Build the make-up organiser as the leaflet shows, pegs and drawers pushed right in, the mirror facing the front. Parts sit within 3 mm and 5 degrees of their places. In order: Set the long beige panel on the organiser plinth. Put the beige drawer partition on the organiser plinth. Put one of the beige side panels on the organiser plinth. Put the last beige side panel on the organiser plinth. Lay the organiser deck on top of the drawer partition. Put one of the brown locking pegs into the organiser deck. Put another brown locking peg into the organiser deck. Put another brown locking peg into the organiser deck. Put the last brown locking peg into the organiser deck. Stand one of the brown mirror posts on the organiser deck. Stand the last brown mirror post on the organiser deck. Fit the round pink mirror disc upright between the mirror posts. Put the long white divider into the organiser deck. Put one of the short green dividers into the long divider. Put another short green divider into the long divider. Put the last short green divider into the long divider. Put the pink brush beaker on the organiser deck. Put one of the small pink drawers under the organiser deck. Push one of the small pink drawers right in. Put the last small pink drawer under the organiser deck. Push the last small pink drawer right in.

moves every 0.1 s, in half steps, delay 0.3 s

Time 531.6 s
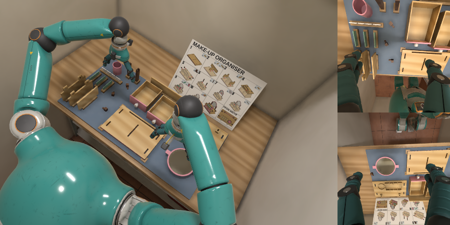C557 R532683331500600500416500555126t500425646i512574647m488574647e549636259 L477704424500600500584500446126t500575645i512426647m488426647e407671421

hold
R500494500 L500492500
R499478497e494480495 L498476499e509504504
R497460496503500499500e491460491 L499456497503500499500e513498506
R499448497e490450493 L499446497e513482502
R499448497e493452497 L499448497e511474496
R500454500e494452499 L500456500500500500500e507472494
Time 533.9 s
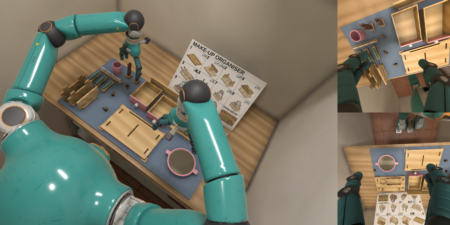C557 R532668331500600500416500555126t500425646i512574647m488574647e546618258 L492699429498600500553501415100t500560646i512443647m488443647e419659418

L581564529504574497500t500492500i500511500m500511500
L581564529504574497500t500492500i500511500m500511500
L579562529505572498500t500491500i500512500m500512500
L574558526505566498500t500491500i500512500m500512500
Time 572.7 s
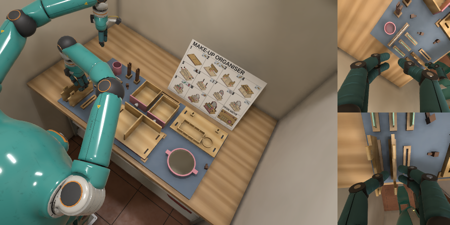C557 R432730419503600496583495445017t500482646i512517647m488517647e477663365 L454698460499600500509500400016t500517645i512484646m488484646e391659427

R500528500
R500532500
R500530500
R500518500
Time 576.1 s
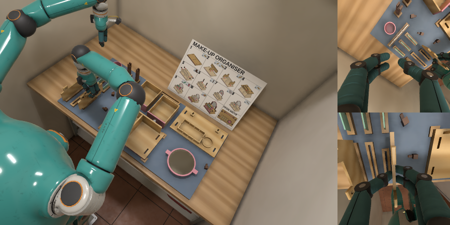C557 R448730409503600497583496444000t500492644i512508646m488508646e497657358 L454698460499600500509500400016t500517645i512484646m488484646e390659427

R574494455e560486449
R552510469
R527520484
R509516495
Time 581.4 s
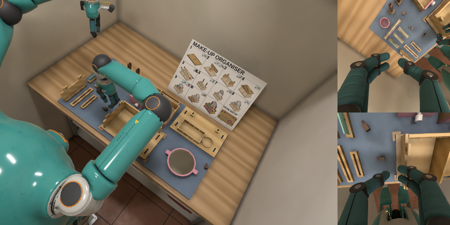C557 R466725399505600497583494444016t500483645i512516647m488516646e515652345 L449678452499600500509500400016t500517645i512484646m488484646e385644422

R404506559501500503500e397518544
R406508559e394530538
R405502561
R410512555
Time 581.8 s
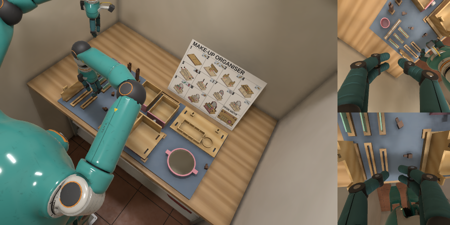C557 R445726411505600496583494444018t500482645i512517647m488517646e494655358 L449679452499600500509500400016t500517645i512484646m488484646e385644422

R436520538
R462522524
R486516511
R496508503
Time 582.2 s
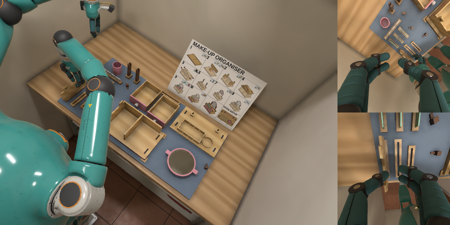C557 R426728423504600495583494444018t500482645i512517647m488517646e469663365 L449678452499600500509500400016t500517645i512484646m488484646e385644422

hold
R502500501502500501500
hold
hold
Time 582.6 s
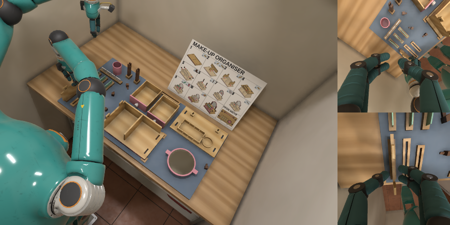C557 R423731425504600496583495444018t500482645i512517647m488517646e461667366 L449678452499600500509500400016t500517645i512484646m488484646e385644422

hold
hold
L499498502
hold
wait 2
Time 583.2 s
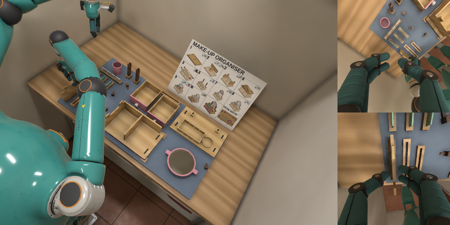C557 R423731426504600497583495444018t500482645i512517647m488517646e462666366 L449678452499600500509500400016t500517645i512484646m488484646e385644422

R497516501499502497500
R497530501
R497534501
R499528502
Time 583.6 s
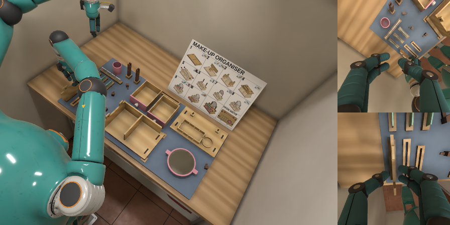C557 R423731426504600497583495444018t500482645i512517647m488517646e462666366 L449678452499600500509500400016t500517645i512484646m488484646e385644422

R500518500
hold
R500500500
Rt500503500i500496500m500496500
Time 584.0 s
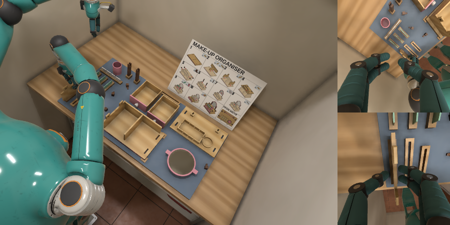C557 R422738426505600496582494444018t500482645i512517647m488517646e460670366 L449678452499600500509500400016t500517645i512484646m488484646e385644422

Rt500504500i500495500m500495500
hold
Rt500504500i500495500m500495500
Rt500504500i500495500m500495500
Rt500504500i500495500m500495500
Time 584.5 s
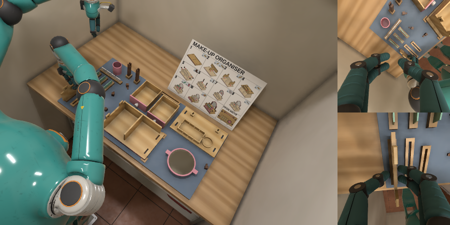C557 R422738426505600496582494444013t500484645i512515647m488515647e461671366 L449678452499600500509500400016t500517645i512484646m488484646e385644422

Rt500504500i500495500m500495500
Rt500499500i500497500m500499500
Rt500510495i500492496m500492496
Rt500521488i500483491m500483491
